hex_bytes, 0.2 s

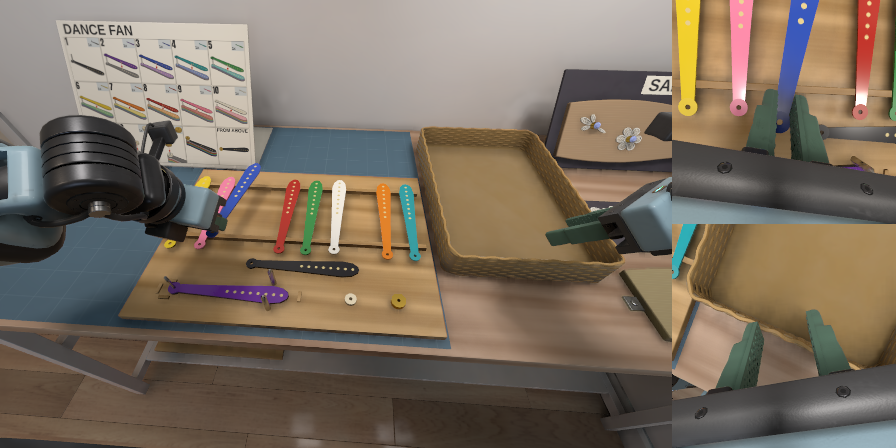R 330 311 255, -27 86 43, 86 1 51, 39. L -199 348 303, 11 88 46, 98 0 -22, 13. Base. Camera 432, 0 76 65, 100 0 0

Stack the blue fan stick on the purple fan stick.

800800800800800800A4179D7E67C67258019A5E8A800800800
